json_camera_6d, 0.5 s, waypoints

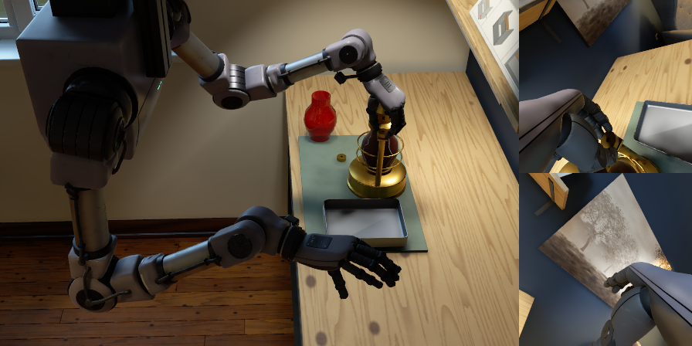R 194 197 1242, 63 75 18, 68 -43 -59, 96, tips 15 -12 123, 26 105 124, 5 106 125, -16 106 122, -40 102 103. L 309 -108 1731, 2 78 62, -78 -37 49, 21, tips 15 -30 124, 22 -67 125, 5 -65 125, -11 -40 63, -27 -37 57. Base. Camera 1230, -2 -78 -62
{"right": {"position": [0.194, 0.197, 1.242], "rotation": [0.370, -0.500, 0.783, 0.682, -0.427, -0.594], "gripper": 0.096, "thumb": [0.015, -0.012, 0.123], "index": [0.026, 0.105, 0.124], "middle": [0.005, 0.106, 0.125], "ring": [-0.016, 0.106, 0.122], "little": [-0.040, 0.102, 0.103]}, "left": {"position": [0.309, -0.108, 1.731], "rotation": [-0.620, 0.495, -0.609, -0.785, -0.373, 0.495], "gripper": 0.021, "thumb": [0.015, -0.030, 0.124], "index": [0.022, -0.067, 0.125], "middle": [0.005, -0.065, 0.125], "ring": [-0.011, -0.040, 0.063], "little": [-0.027, -0.037, 0.057]}, "base": [0.000, 0.000, 0.000]}

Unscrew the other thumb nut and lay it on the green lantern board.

{"right": {"position": [0.195, 0.197, 1.241], "rotation": [0.370, -0.500, 0.783, 0.681, -0.427, -0.594], "gripper": 0.096, "thumb": [0.015, -0.012, 0.123], "index": [0.026, 0.105, 0.124], "middle": [0.005, 0.106, 0.125], "ring": [-0.016, 0.106, 0.122], "little": [-0.040, 0.102, 0.103]}, "left": {"position": [0.311, -0.107, 1.729], "rotation": [0.142, 0.607, -0.782, -0.989, 0.110, -0.094], "gripper": 0.007, "thumb": [0.015, -0.031, 0.124], "index": [0.022, -0.066, 0.125], "middle": [0.005, -0.064, 0.125], "ring": [-0.011, -0.040, 0.062], "little": [-0.027, -0.037, 0.056]}, "base": [0.000, 0.000, 0.000]}
